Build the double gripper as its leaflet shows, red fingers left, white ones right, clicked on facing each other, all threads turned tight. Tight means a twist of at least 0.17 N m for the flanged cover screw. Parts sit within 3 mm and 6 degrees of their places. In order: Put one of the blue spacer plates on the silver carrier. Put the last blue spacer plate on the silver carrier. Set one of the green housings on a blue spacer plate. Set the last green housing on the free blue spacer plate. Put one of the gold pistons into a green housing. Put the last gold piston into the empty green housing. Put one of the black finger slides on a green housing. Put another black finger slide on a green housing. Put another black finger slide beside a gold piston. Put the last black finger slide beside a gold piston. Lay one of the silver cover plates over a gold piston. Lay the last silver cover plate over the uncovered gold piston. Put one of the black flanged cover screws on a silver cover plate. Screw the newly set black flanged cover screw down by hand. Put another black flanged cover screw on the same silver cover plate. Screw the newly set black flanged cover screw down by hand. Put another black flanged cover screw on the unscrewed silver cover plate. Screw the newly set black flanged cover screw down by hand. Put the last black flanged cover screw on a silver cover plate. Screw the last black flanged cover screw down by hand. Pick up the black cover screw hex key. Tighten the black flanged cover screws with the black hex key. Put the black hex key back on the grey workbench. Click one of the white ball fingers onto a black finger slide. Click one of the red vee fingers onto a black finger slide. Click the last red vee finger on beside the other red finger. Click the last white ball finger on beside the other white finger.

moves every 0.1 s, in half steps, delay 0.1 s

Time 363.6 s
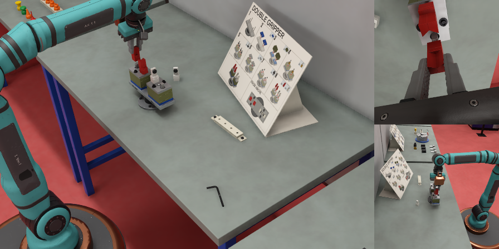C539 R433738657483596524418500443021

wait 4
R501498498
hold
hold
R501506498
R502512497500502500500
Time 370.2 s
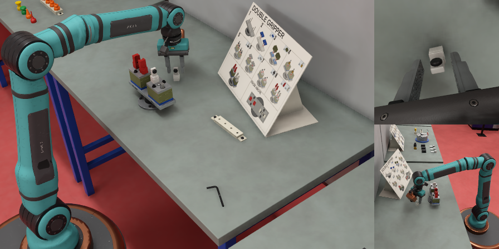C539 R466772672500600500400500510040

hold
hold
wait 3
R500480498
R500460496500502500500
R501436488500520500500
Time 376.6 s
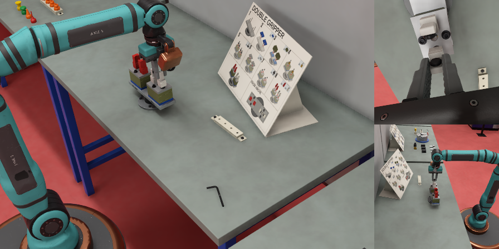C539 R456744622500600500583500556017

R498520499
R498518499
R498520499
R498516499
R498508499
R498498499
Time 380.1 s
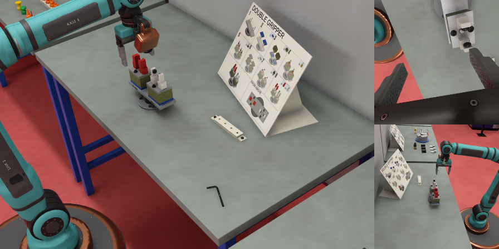C539 R441724618500600500583500556090

done
